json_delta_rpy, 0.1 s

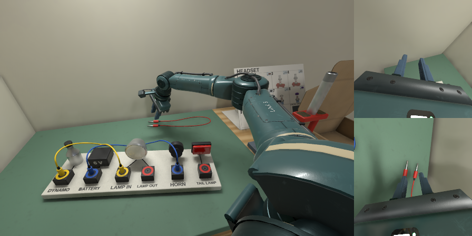R 636 -419 78, 45 2 -89, 88 -19 44, 31. L 484 139 298, 76 48 -43, 53 -85 0, 31. Base. Head -43 32. Camera 95 -61 453, 62 -58 -53, -68 -73 0

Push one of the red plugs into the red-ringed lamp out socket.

{"right": {"position": {"x": 0.3, "y": -0.3, "z": -1.8}, "rotation": {"roll": 4.3, "pitch": 1.8, "yaw": -2.7}}}
